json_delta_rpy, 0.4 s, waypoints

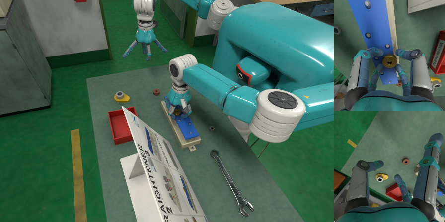R 357 -378 158, 0 -1 -100, 25 97 -1, 38, tips 0 -26 123, 92 0 112, 0 26 123, -96 0 109. L 389 -87 75, 0 0 -100, 93 37 0, 41, tips 0 27 123, 26 0 123, 0 -27 123, -27 0 123. Base. Camera 724 286 640, -40 -53 -75, -83 56 5

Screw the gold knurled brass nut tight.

{"right": {"position": {"x": 0.0, "y": 0.1, "z": 0.0}, "thumb": {"thumb_x": 0.0, "thumb_y": -0.1, "thumb_z": 0.0}, "index": {"index_x": 3.9, "index_y": 0.0, "index_z": -3.9}, "middle": {"middle_x": 0.0, "middle_y": 0.3, "middle_z": 0.1}, "ring": {"ring_x": 0.6, "ring_y": 0.0, "ring_z": 0.0}}, "left": {"position": {"x": 0.6, "y": 0.2, "z": 0.8}, "rotation": {"roll": 0.0, "pitch": 0.0, "yaw": 44.8}, "grip": 0.25, "thumb": {"thumb_x": 0.0, "thumb_y": -5.5, "thumb_z": 0.0}, "index": {"index_x": -3.5, "index_y": 0.0, "index_z": 0.0}, "middle": {"middle_x": 0.0, "middle_y": 4.5, "middle_z": 0.0}, "ring": {"ring_x": 4.0, "ring_y": 0.0, "ring_z": 0.0}}}
